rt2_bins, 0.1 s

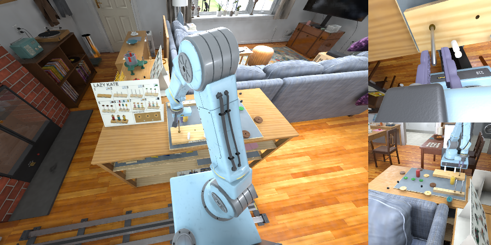R 463 130 158, 0 0 -100, -3 -100 0, 18. Base. Head -10 52. Camera 14 171 716, 61 -11 -79, -17 -98 0

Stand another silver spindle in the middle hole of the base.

0 132 128 137 128 128 128 192 128 128 128 128 128
